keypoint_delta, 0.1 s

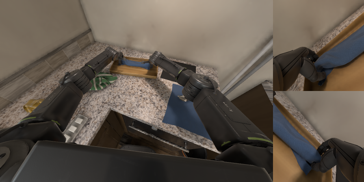R 117 486 612, 2 98 22, 8 -22 97, 33, tips 13 16 104, 18 61 105, 3 61 105, -10 61 102, -24 64 92. L -128 485 659, 3 98 22, -14 22 -97, 33, tips 12 -16 103, 18 -61 105, 3 -61 105, -10 -61 102, -24 -63 92. Base. Head 6 54. Camera 1422, 0 81 58, 100 0 0

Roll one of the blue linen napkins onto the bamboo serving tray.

R500502500499503488501497514t499491501i500503500m500503500r500503500l501503500 L500502500498503488501497513t500510501i500496500m500497500r500497500l500497500 B500500500
